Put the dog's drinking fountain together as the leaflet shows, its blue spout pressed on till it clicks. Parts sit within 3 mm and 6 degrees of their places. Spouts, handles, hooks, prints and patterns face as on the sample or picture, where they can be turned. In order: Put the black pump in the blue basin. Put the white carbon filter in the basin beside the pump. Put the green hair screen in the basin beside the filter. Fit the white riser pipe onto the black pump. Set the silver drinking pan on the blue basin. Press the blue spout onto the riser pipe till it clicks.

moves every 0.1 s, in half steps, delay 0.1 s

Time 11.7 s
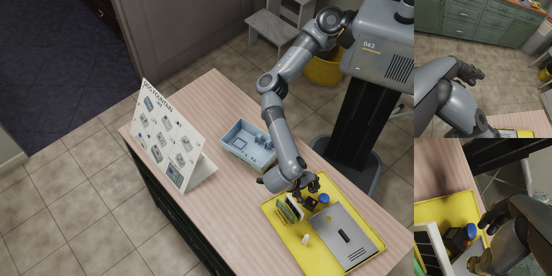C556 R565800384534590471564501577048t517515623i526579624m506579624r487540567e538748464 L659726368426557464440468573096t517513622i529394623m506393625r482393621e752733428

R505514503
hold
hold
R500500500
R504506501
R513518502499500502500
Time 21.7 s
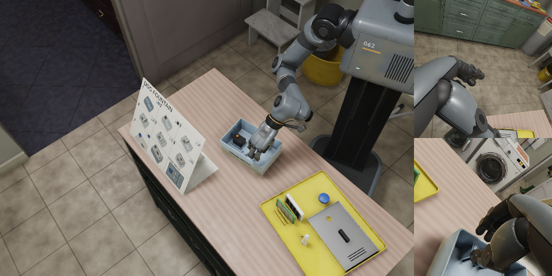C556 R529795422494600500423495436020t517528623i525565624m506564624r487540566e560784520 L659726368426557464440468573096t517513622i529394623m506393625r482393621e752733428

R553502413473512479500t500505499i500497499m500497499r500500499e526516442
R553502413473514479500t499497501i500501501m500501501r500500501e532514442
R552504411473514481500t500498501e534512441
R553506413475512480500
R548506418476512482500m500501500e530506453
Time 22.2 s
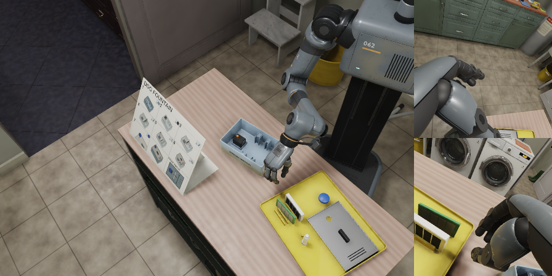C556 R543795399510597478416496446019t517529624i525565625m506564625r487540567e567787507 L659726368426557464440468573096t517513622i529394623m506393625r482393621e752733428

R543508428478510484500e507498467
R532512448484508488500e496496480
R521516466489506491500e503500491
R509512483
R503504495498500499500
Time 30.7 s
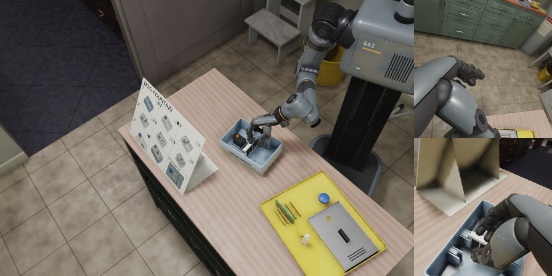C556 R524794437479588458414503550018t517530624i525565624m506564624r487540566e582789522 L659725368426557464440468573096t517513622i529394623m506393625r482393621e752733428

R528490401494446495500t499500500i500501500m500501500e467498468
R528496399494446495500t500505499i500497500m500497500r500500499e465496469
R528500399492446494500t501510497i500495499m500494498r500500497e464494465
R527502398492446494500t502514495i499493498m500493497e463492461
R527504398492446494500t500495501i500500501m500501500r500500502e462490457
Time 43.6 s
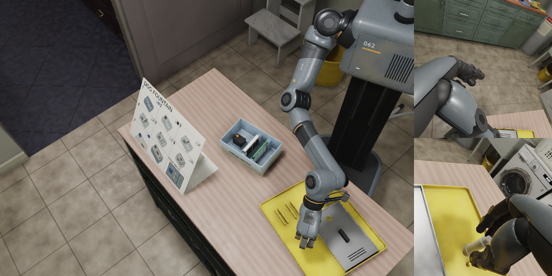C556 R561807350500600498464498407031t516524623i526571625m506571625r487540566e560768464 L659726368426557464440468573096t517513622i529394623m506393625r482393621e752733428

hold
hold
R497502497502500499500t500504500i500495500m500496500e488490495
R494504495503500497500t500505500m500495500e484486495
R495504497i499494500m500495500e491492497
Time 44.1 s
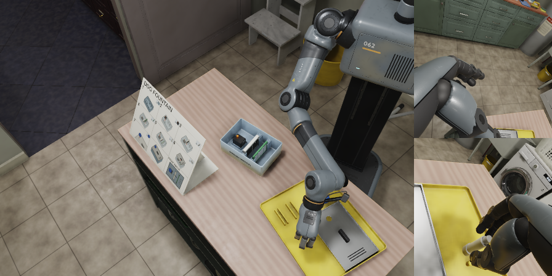C556 R560807350500600499464499407027t517525623i525568625m506569625r487540566e559767464 L659726368426557464440468573096t517513622i529394623m506393625r482393621e752734428

R500504500t500504500i499494500m500495500e498498501
Rt500503500i499494500m500495500
Rt500503500i499494500m500495500
Rt500504500i499494500m500495500
Rt500504500i499494500m500495500
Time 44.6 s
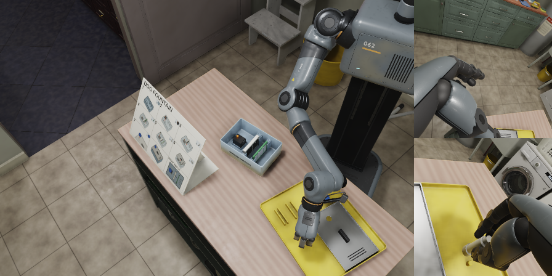C556 R560808350501600500464500407013t517531623i525559625m506561625r487540566e557766463 L659726368426557464440468573096t517513622i529394623m506393625r482393621e752733428

Rt500499500i500499499m500495500
Rt501506498i500495498m500497498
R500498500t503520494i499489496m500493496r500500498
R500482500t503527490i499486495m500491495r500500497
R499460502m500490495r500500497
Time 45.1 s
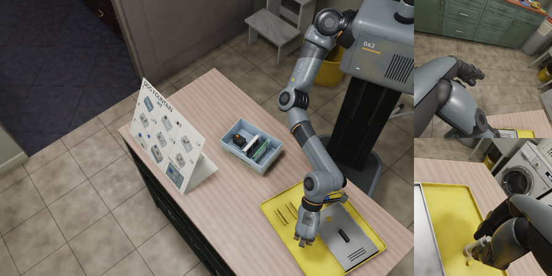C556 R560807350501600500464500407008t517532623i524556625m506557624r487540565e557766463 L659726368426557464440468573096t517513622i529394623m506393625r482393621e752734428

R493438512500498500500t503524491i499486495r500500497
R485426527500496500500i499486494m500489495r500500497
R474432552500492500500t504525490i499485494r500500497
R464444574500488500500t504529488i499483493m500487494r500500497
R458460588500486500500t505532486i499482492m500486492
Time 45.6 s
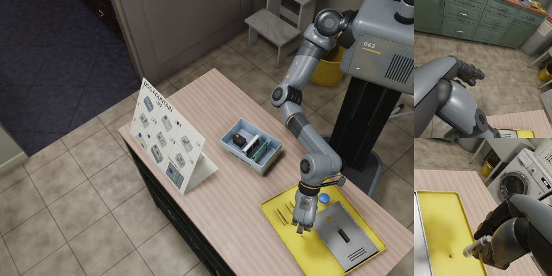C556 R555790361501600499469499405007t516533623i524556625m506557624r487540560e549766471 L659726368426557464440468573096t517513622i529394623m506393625r482393621e752734428

R453474594502484499500t505533485i498481492m500485492r500501498
R452486596502484499500r500501498
R453492598502484499500e462504595
R453498598502482499500e465500598
R453500598502482499500t506532485r500501499e474498598
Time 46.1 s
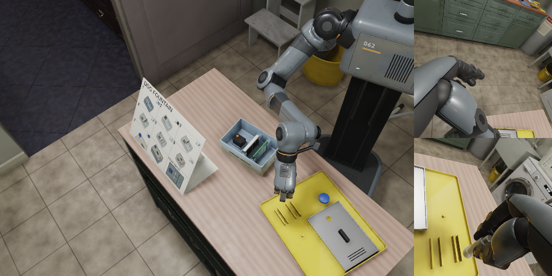C556 R543785384501600499482499402006t515534623i524556625m506557624r487541557e541769490 L659726368426557464440468573096t517513622i529394623m506393625r482393621e752734428

R453502598501484498500e482494600
R452500596499484498500
R453502598500484500500
R453502598502484499500
R454500596502484499500
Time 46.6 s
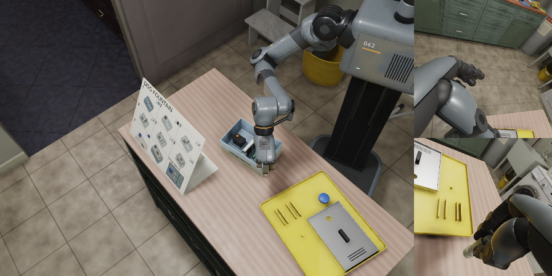C556 R529786413501600499499499400006t515534623i524556625m506557624r486542556e536766523 L659726368426557464440468573096t517513622i529394623m506393625r482393621e752733428

R452500596500484500500
R452500596502484499500
R452500596502484499500e521482569
R452502596500484500500
R454504596500484500500
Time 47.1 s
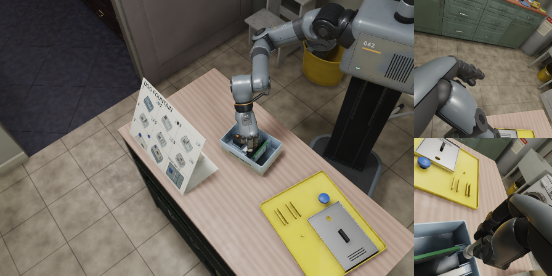C556 R517786437501600498512498401006t515534623i524556625m506557624r486542556e540761540 L659726368426557464440468573096t517513622i529394623m506393625r482393621e752733428

R456506589502486499500
R461508577502488499500t507532485i498481491m500484491r500501500
R473512554502492499500
R483514534502494499500
R491510517t506529487i499482492m500486492
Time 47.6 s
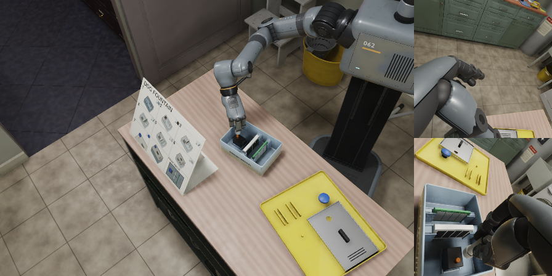C556 R508788457501600498523498403006t516534623i524556625m506557624r486543556e546758552 L659725368426557464440468573096t517513622i529394623m506393625r482393621e752733428

Rt505523491i499486494m500489494
hold
Rt505523491i499485494
Rm500489495
hold
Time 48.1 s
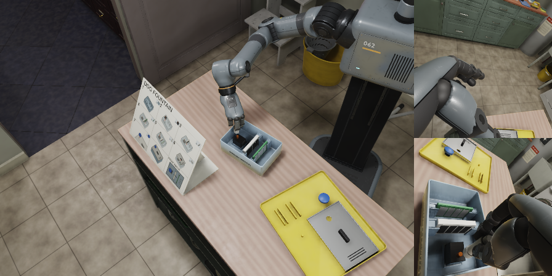C556 R507789458501600499524499403007t517534623i524557625m506557624r486543556e547758553 L659726368426557464440468573096t517513622i529394623m506393625r482393621e752733428

R502508499499500498500
R502522499498500492500
R502530499498500492500
R502528499
R500522500501500498500
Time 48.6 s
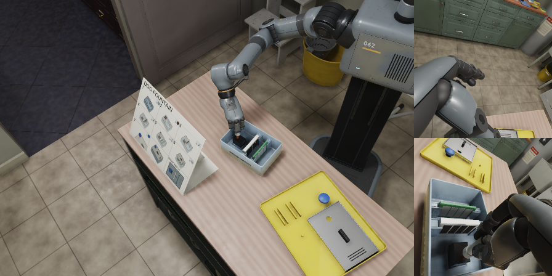C556 R508794458505600498524497403007t517534623i524557625m506557624r486543556e548760552 L659726368426557464440468573096t517513622i529394623m506393625r482393621e752733428

R500518500
R498516501
R499516502
R501518504
R499522504502500499500t504524490i499484493m500488494
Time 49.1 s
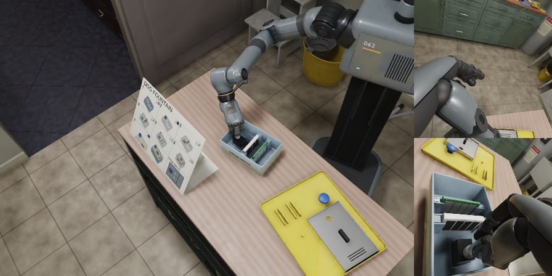C556 R507798458506600498524497403007t517534623i524557625m506557624r486543556e548760552 L659726368426557464440468573096t517513622i529394623m506393625r482393621e752733428

R499524504t504527488i499482492m500487493
R499526504501500498500t505531486i498481491m500485492
R500528506503500497500t505533485i498481491
R500528506
R499524504
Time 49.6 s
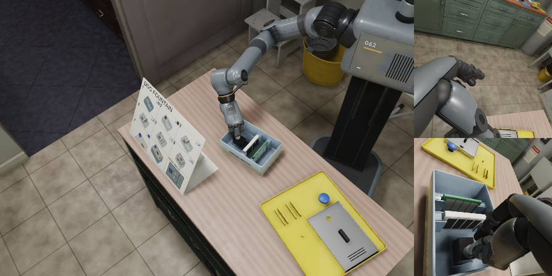C556 R507800458506600498524497403006t516533623i524556625m506557624r486543556e548761551 L660726368426557464440468573096t517513622i529394623m506393625r482393621e752733429

R501516504501500498500
R501508502
R501500502500500500500
R502498499
hold
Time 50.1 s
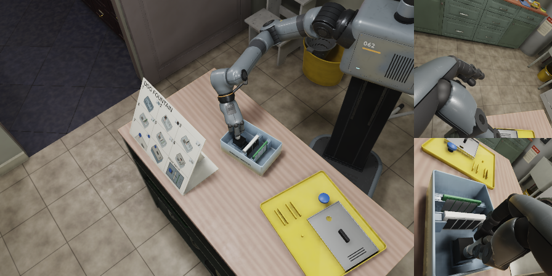C556 R507799458506600498524497403006t516533623i524556625m506557624r486543556e549761552 L659726368426557464440468573096t517513622i529394623m506393625r482393621e752734428

Rt504527489i499485494m500488494
Rt503524491i499486495m500489495
hold
Rt502512496i499493497m500494497 L500500500
R500502500t501500500i500500499m500499500
Rt500499500i500501500m500501500
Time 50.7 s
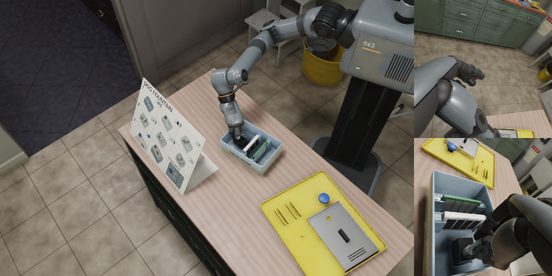C556 R508799458506600498524497403007t516533623i524556625m506557624r486543556e549761552 L659725368426557464440468573096t517513622i529394623m506393625r482393621e752733428

R500500500t500499500i500501500m500502500
R500498500t500499500i500502500m500502500
Rt500498500i500503500m500503500
R500498500t500492500i501512500m500509500r500498504
Rt500490500i501513500m500511500r500497506
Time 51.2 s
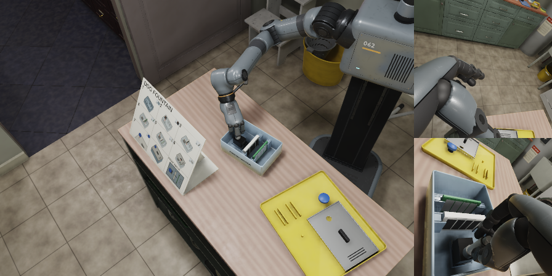C556 R508799458506600498524497403015t516529623i525560625m506561624r486543557e549761552 L659725368426557464440468573096t517513622i529394623m506393625r482393621e752733428

Rt500494500r500498507
Rr500499506
Rt501500500
R500488500r500500502
R500470500r500500501
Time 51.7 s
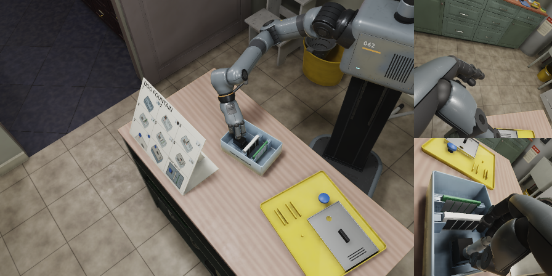C556 R508799458506600498524497403033t517522623i526572625m506571625r487540566e549761552 L659725368426557464440468573096t517513622i529394623m506393625r482393621e752733428

R505446494500502500500
R510426486499506498500
R525426467499512496500t500505500i500495499m500496500
R547442442498520494500
R562464422497528490500i500496500
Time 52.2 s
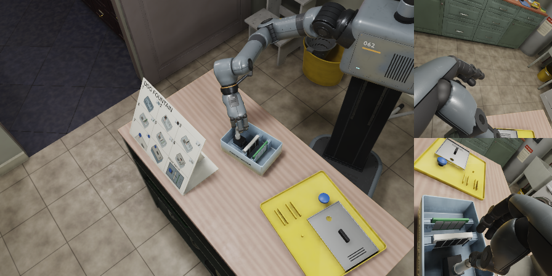C556 R512783453507600497517496402029t517524623i526569625m506569625r487540566e546758551 L659725368426557464440468573096t517513622i529394623m506393625r482393621e752733428

R567482417495530491500t500507499i500496500m500497499
R568492414495532491500t500501500i500499500m500499500
R568498414495532491500t500506499i500497499m500496499
R570500414495532491500t500498500i500501500m500501500e494534447
R570502414495532489500t500497501
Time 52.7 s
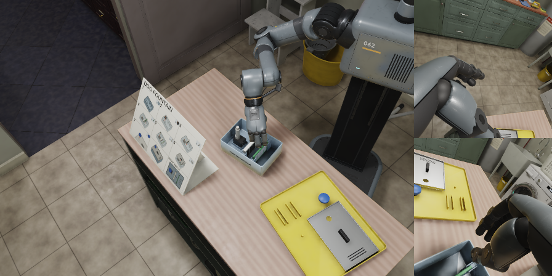C556 R530779430514599491488493401018t517530623i525565624m506565624r487540566e542761543 L659725368426557464440468573096t517513622i529394623m506393625r482393621e752733428

R570502414495532489500m500502501
R570502416495532491500
R570502416495532491500
R568502416495532491500
R568500416495532491500
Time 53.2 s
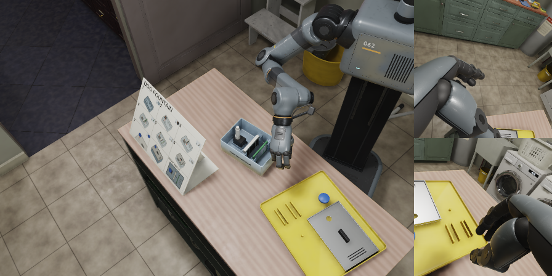C556 R552779404520596481456492411024t517526624i525566624m506567625r487540566e543773516 L659725368426557464440468573096t517513622i529394623m506393625r482393621e752733428

R570500416495532491500
R572500415495532491500
R570500416495532491500
R570502416495530491500
R570502416495530491500
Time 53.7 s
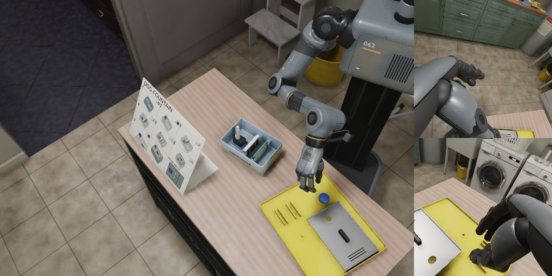C556 R569778383522594473433494426024t517526624i525567624m506567625r487540566e552778494 L659725368426557464440468573096t517513622i529394623m506393625r482393621e752733428

R568508416495532489500e555492412
R567520419495532489500e532476419
R561540427495528491500e506464431
R550564437496522493500e493462444
R534580454498516494500e486466460
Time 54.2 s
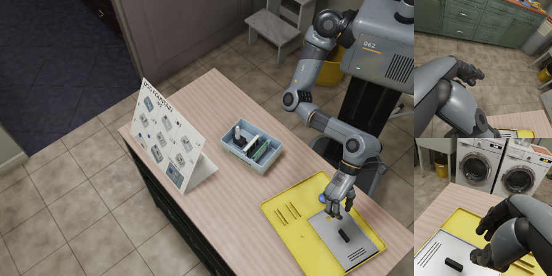C556 R589787359521591463414499449024t517526624i525567624m506567625r487540566e562772468 L659726368426557464440468573096t517513622i529394623m506393625r482393621e752733428

R519586473499512496500e480474477
R507578489499506496500e488488493
R499560498
R498534501
R499514502
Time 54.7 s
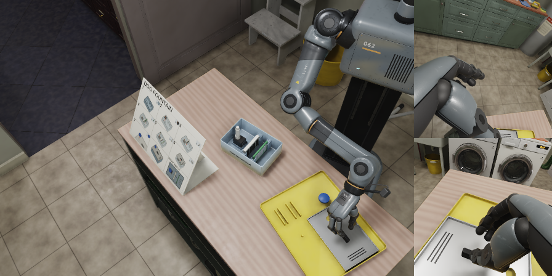C556 R592804355521590462412501453024t517526624i525567624m506567625r487540566e560769465 L659725368426557464440468573096t517513622i529394623m506393625r482393621e752733428

hold
hold
hold
R502520501
R504538505499500498500
R504542505
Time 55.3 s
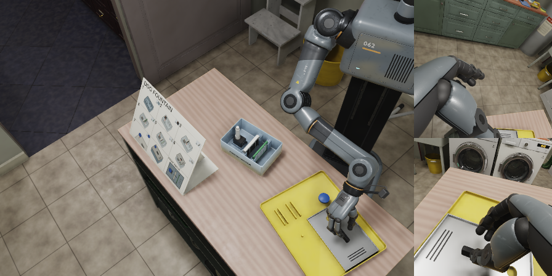C556 R592807355521590462412501453024t517526624i525567624m506567625r487540566e561770466 L659725368426557464440468573096t517513622i529394623m506393625r482393621e752733428

R501534502
R500522500
R500506500
hold
hold
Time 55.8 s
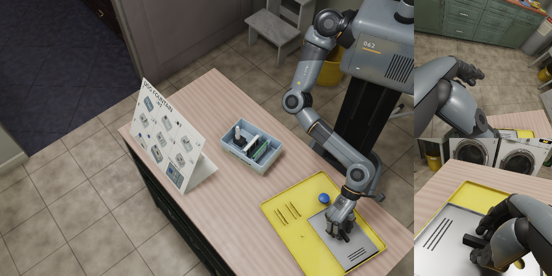C556 R592814356522590461412502453024t517526624i525567624m506567625r487540566e562772467 L659726368426557464440468573096t517513622i529394623m506393625r482393621e752733428

R500500500t500507500i500496500m500495500
R501502498502498501500
Rt500507500i500496500m500494500
R500502500t500506500i500496500m500494500
Rt500505500i500496500m500495500
Rt500501499i500495500m500499499
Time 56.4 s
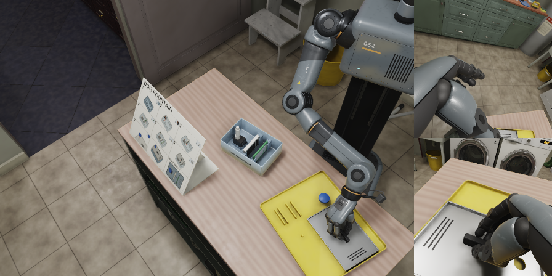C556 R592814355522590462412501452010t517534624i525561625m506560625r487540566e562771467 L659726368426557464440468573096t517513622i529394623m506393625r482393621e752733428

Ri500495500m500500499
Rt500509497i500498499m500495498
R502498501t502522493i499493497m500490496r500500498
R502480501t504532486i499487494m500485493r500500497e493494496
R500458500t504533485i499485493m500483492r500500497e488490493
